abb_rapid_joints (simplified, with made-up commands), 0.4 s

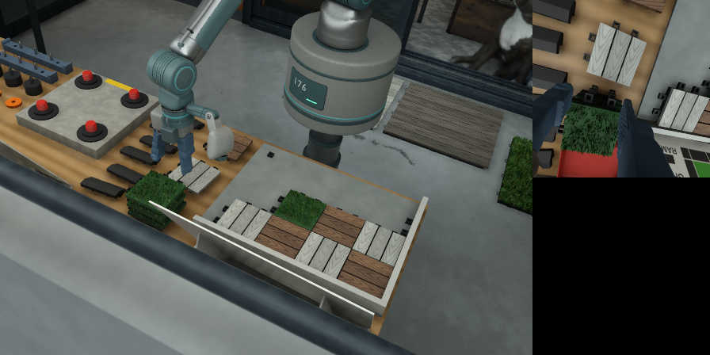R joints -6 56 70 6 56 -13, 708 95 112, -4 8 -100, -28 95 8, 66. Torso joints 282. Base. Camera 1240 804 919, -55 -48 -68, -71 70 8
MoveAbsJ [-6.4,56.3,69.5,5.5,55.7,-13.5], v10, fine, tool0;
g_MoveTo 66.5;
Set_torso [282.0];
Set_base [0.0,0.0,0.0];

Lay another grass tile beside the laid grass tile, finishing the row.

MoveAbsJ [-6.4,56.5,69.3,5.3,55.4,-13.3], v10, fine, tool0;
